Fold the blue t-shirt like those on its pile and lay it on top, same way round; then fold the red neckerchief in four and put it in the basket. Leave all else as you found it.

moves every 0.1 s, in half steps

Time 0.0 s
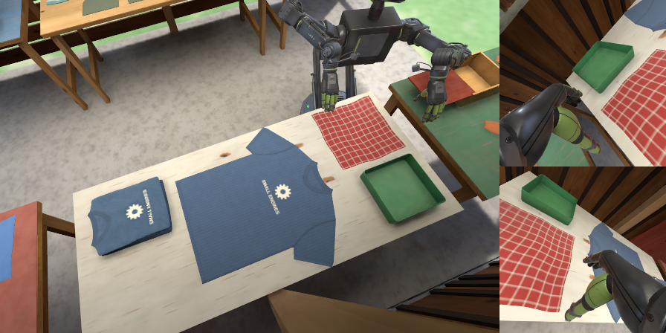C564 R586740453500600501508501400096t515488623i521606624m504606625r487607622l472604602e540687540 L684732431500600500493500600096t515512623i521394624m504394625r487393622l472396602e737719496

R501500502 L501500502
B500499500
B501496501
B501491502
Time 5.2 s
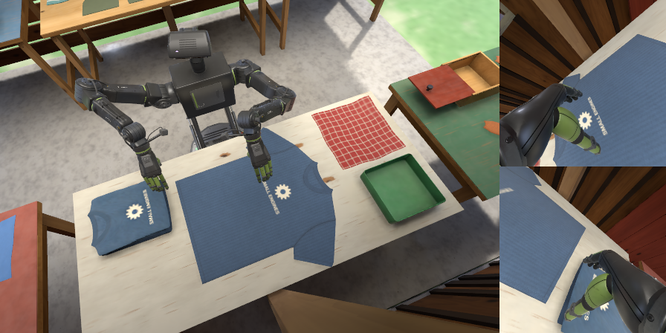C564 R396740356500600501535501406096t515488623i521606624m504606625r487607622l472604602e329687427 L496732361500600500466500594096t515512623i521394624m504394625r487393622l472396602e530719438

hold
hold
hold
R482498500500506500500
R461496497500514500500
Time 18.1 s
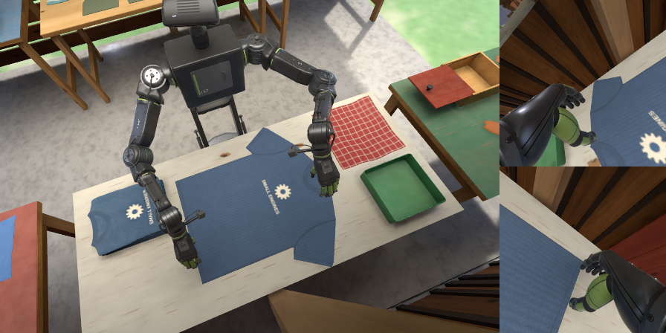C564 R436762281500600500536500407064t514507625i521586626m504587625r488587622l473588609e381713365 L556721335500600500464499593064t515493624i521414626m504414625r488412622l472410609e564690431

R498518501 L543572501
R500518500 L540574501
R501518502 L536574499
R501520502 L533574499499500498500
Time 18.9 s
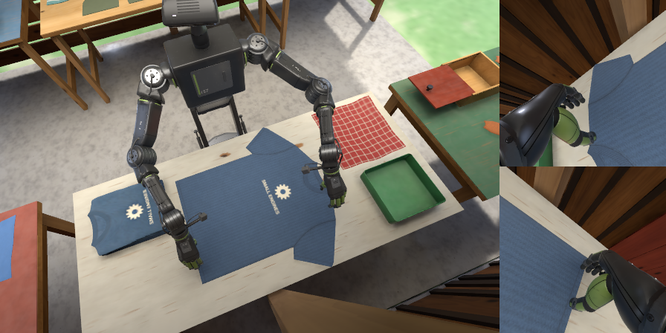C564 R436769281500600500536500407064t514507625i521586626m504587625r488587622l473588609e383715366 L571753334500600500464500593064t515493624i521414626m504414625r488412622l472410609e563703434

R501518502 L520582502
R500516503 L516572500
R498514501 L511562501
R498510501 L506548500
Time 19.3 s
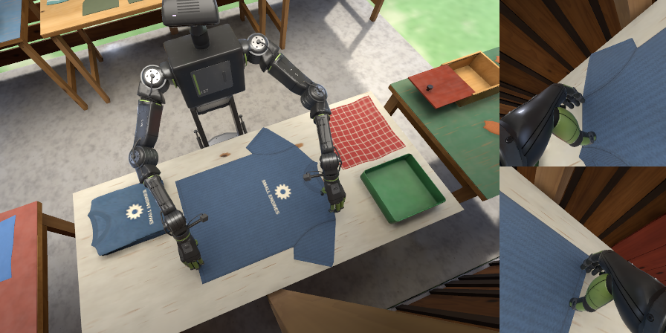C564 R436773281500600500536500407064t514507625i521586626m504587625r488587622l473588609e384717366 L575770334500600500464500593064t515493624i521414626m504414625r488412622l472410609e559710432

R498506501 L504532502
L501516502
hold
R501500502
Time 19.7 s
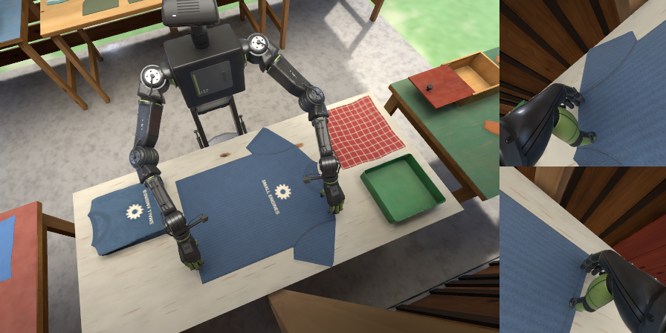C564 R436774280500600500536500407064t514507625i521586626m504587625r488587622l473588609e384717366 L575774333500600500464500593064t515493624i521414626m504414625r488412622l472410609e558712431

hold
hold
hold
L498500504
hold
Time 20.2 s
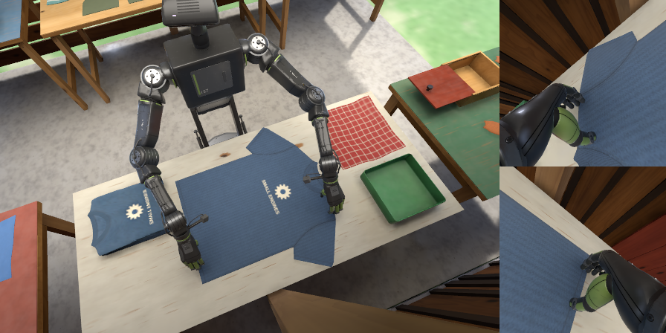C564 R436774280500600500536500407064t514507625i521586626m504587625r488587622l473588609e385717366 L575774334500600500464500593064t515493624i521414626m504414625r488412622l472410609e558712431

hold
hold
R498504501 L500504500
R502512499 L500512497
R503518497 L500518494
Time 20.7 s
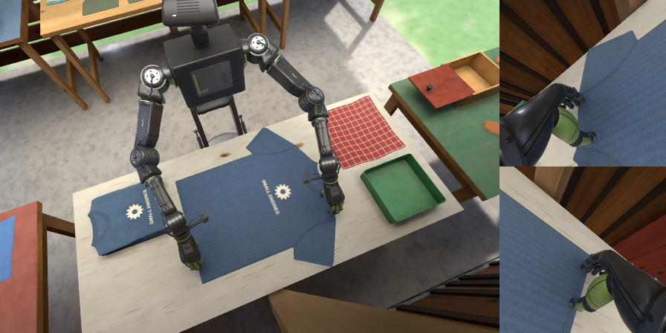C564 R436775280500600500536500407064t514507625i521586626m504587625r488587622l473588609e386717366 L575775333500600500464500593064t515493624i521414626m504414625r488412622l472410609e557712431

R505520496 L503520495
R503516497 L502516496
R500510500 L500510500
R501508502 L497508503
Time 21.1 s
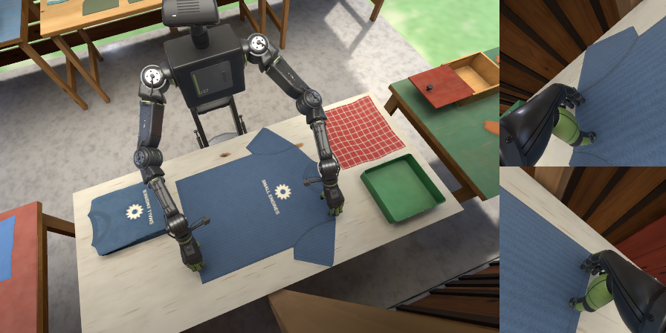C564 R437778279500600500536500407064t514507625i521586626m504587625r488587622l473588609e388718366 L576778332500600500464500593064t515493624i521414626m504414625r488412622l472410609e555713428

R500508503 L498508501
R500506503 L498508501
R498508501t501503500i500498500m500498500r500494500l500495500 L498510504i500499500
R498510501502500499500t501510500i500495500m500497500l500495500 Lt501499500
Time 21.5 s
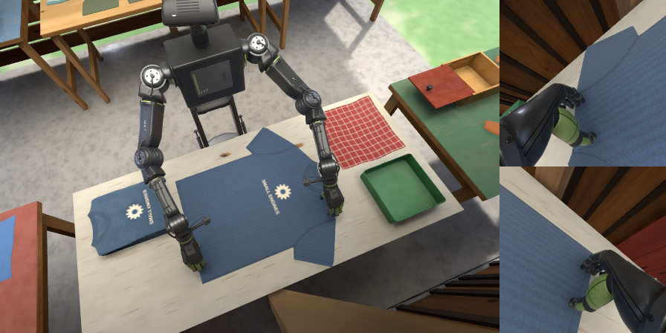C564 R437779279500600500536500407064t514507625i521586626m504586625r488586622l473587610e389718366 L576779332500600499464501593065t514494624i521414626m504414625r488412622l472410609e555714428

R498510501t501517499i500492500m500495500l500496499
Rt501514499m500495500r500497500l499500498
Rt501509499i500494500m500494500r500495500l499497498 Li500499499
Rt500504499i500494499m500493500r500492500l499494499
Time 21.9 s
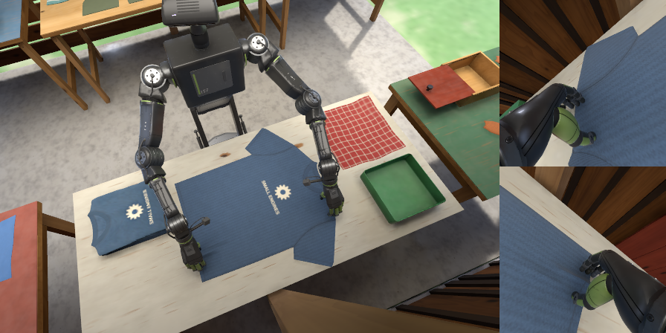C564 R437779279501600500536500407046t515520624i521579626m504581625r488580622l473581609e390718366 L576779332500600499464501593065t515493624i521414625m504414625r488412622l472410609e555714428

R498508504t500501500m500494500r500492500l500493500
Rm500495500r500493500l500494500 Li501499500
Ri500498500l500496500
Rt500499500m500498500r500497500l500497500
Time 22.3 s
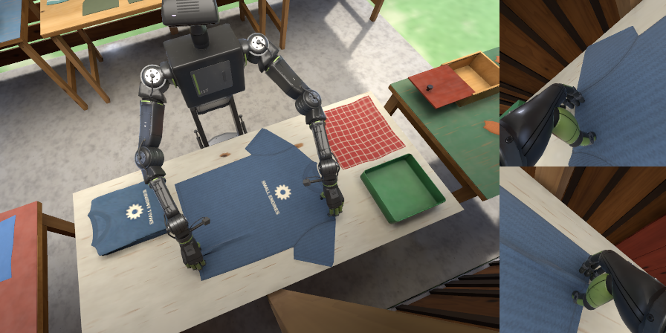C564 R437779279501600500536500407039t515521624i521575625m504575625r488571622l472573609e390718366 L576779332500600499464501593065t515493624i521413625m504414625r488412622l472410609e555714428

Rm500498500r500498500l500498500 Lt502499501m500499501
Rr500498500l500498500 Li500500501
Rt500508499i500494500m500496500 Lt501494500i500506500m500505500r500505500l500504500
Rt501521495i500487498m500493499 Lt500497500
R497510503t503534488i499481495m500490497r500499500l500499500 L500508503m500505500r500505500l500504500
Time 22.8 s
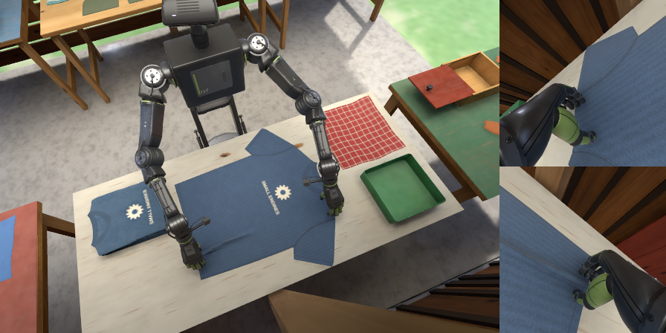C564 R437779279501600500536500407028t516527623i521569625m504571625r488569622l472571609e390718366 L576779332500600499464500593060t515492625i522417625m504416625r488416622l472414609e554714428

Rt503533487i499481494m500489497r500497500l500496500 L500508503t500496500i499506500m500505500r500505500l500504500
Ri499485495m500490498r500495500l500494500 Lm500505500r500505500l500505500
Rt501514494m500492499r500494500l500494500 Li500505500m500505500r500505500
Rt502515494i500485496m500493500r500494500l500495500 Lt501495500i500505500m500505500r500505500l500504500
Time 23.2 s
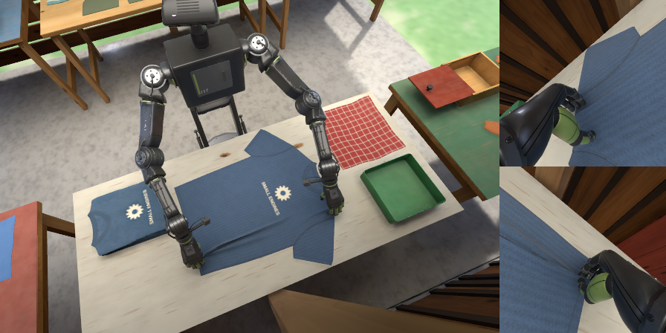C564 R437780279501600500536500407000t517547617i520561623m504560622r488564622l472565609e390718366 L576779332500600500464500593054t514491624i521422625m504422625r488422622l472420609e554714428

R498508501t502516493i500484495m500494499r500495500l500496500 Lm500505500r500505500l500504500
Rt502517491i500483494m500492498r500495500l500496500 Lt501495500i500504500m500505500r500505500l500505500
Rt502519490i500482493m501491497r500496500l501496500 L500510503t500495500i500504500m500504500r500505500l500505500
Ri500481493r500497500l501496500 Lt500494500i500504500m500504500r500505500l500505500
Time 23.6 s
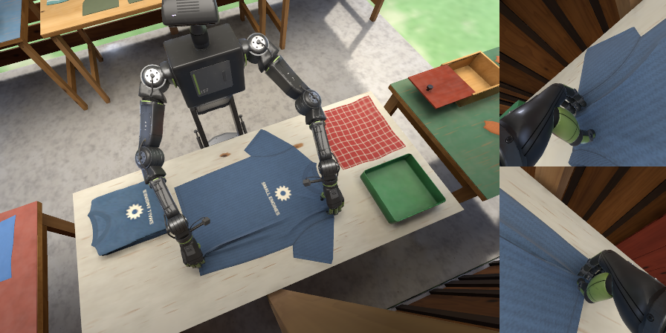C564 R437780279501600500536500407000t517547619i520560624m504559624r488558622l472560609e390718366 L576779332500600500464500593047t515489624i521426625m504427625r488428622l472425609e554714428

R498510504t502520490r500498500 Li500504500m500504500r500505500l500505500
Ri499481493m500491497r500498500l500498500 Lt501494500i500504500m500504500r500505500l500505500
Rt502521489i499480492r500498500 Lt501494500i500504500m500504500r500505500l501505500
R498510504m500490496r500498500l500498500 Lt501493500i500504500m500504500r500505500l501505500
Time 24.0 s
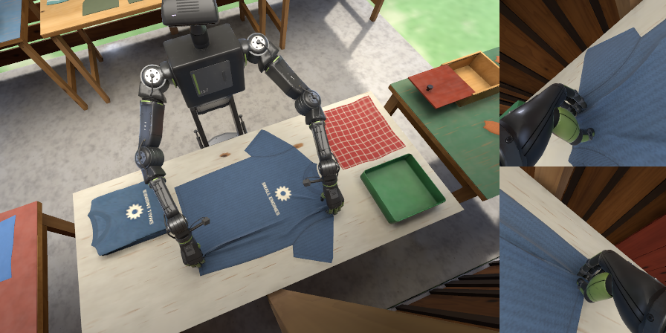C564 R437780279501600500536499407000t518546619i522559625m504559625r488555622l473557609e390718366 L576779332500600500464500593040t515486625i521430625m504432625r488434622l472431609e554714428

R498510504t502522488i498479492m500489496r500498500 Lt500493500i500504500m500504500r500505500l500506500
Lt500493500i500504500m500504500r500505500l500505500
Rt501523488l500499500 L501508504t500492499i500504500m500504500r500505500l500505500
Rt501524487i496479491m501489495r500498500l500498500 Lt501492499i500504500m500504500r500505500l500506500
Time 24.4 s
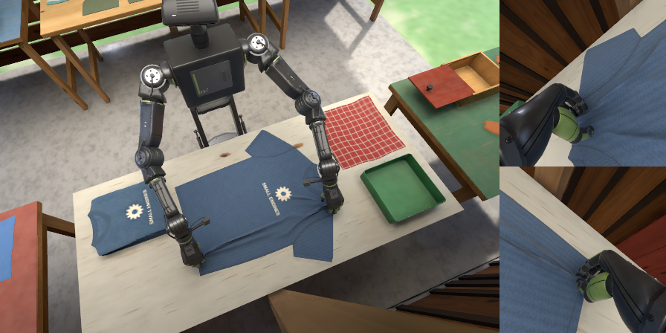C564 R437779279501600500536499407000t519545620i523559625m503558625r488553622l473555609e390718366 L575779332500600500464500593031t514481625i521434625m504436625r488440622l472438609e554714428

R498510504t501525487 Lt501492500i500504500m500504500r500505500l500506500
Ri498478490m501489495 Lt500494500i500504500m500504500r500505500l500506500
L500510506t500494500i500504500m500504500r500506500l500506500
Ri501477490m501489495 Lt500493500i500504500m500505500r500506500l500506500
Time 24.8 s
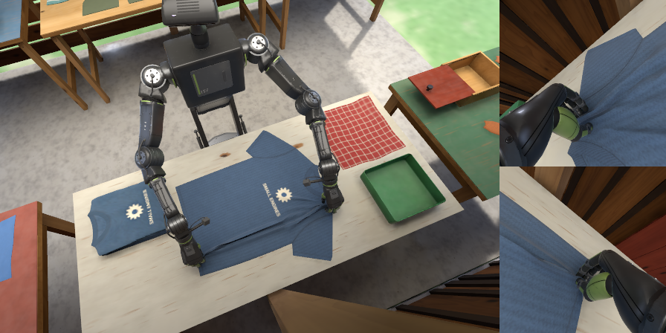C564 R437779279501600500536500407000t520547620i527558625m504554624r488552622l473554609e390718366 L575779332500600499464500593020t515475625i521439625m504441625r488446622l472445610e554714428

Rt500525486i493479491r500499500l500499500 Lt500493500i500504500m500505500r500506500l500506500
Rt502522487r500498500l500498500 Lt500492500i500505500m500505500r500505500
Ri494480491 L501510504t500492499i500505500m500505500
Ri498477490m501492497 Lt500491499i500505500m500505500
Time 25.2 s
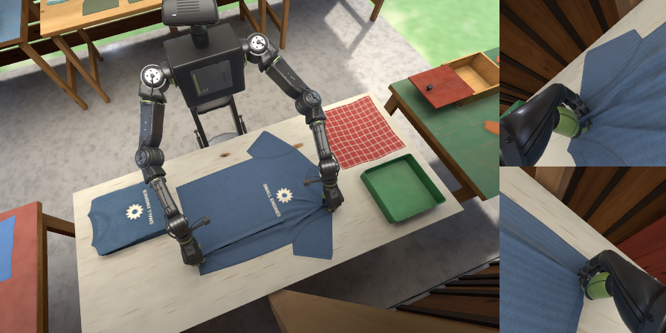C564 R437779279501600500536500407000t515551619i522558626m503553623r488550622l472552609e390718366 L575779332500600500464500593010t515470625i521444626m504447625r488453622l472451610e554714428

L501508502t500491499i500505500m500505500
Li500506500m500505500
L501510504t500498499i500506499m500505499
R495508504t505522487i498476490 L500510506502500499500t501495499i500506499m500502499
